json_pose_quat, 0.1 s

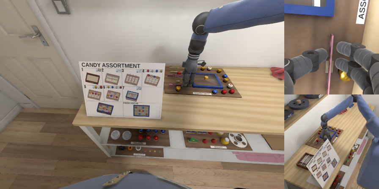R 723 -223 46, -10 -2 -99, -99 -4 11, 13, tips 0 -18 176, 15 18 178, -15 17 178. Base. Camera 135 4 555, 66 8 -74, 11 -99 0
{"arm": {"position": [0.723, -0.223, 0.046], "rotation": [0.042, 0.719, -0.693, -0.032], "gripper": 0.013, "thumb": [0.000, -0.018, 0.176], "index": [0.015, 0.018, 0.178], "middle": [-0.015, 0.017, 0.178]}, "base": [0.000, 0.000, 0.000]}

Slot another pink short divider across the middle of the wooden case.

{"arm": {"position": [0.723, -0.223, 0.039], "rotation": [0.041, 0.719, -0.693, -0.032], "gripper": 0.014, "thumb": [0.000, -0.019, 0.176]}}
